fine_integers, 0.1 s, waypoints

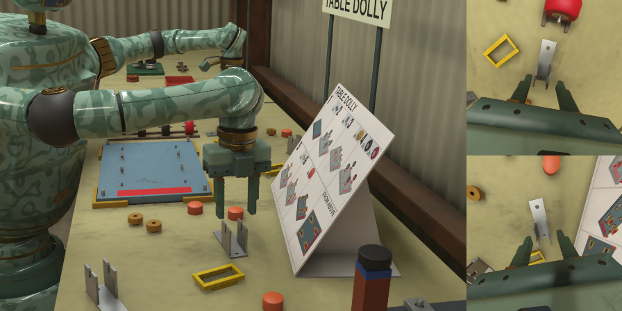R 668 -182 79, 0 1 -100, 79 61 1, 49. L 420 491 79, 0 0 -100, -50 87 0, 49. Base. Camera 954 -1043 495, -30 89 -33, 94 33 2
66768,-18217,7872,13834,28201,101,4900,42047,49136,7866,-8041,30352,-18,4883,0,0,0

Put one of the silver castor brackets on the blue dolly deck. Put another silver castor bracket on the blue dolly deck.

66579,-18283,7872,13832,28203,99,4900,41923,48881,7866,-7968,30393,19,4883,14,-2,-2
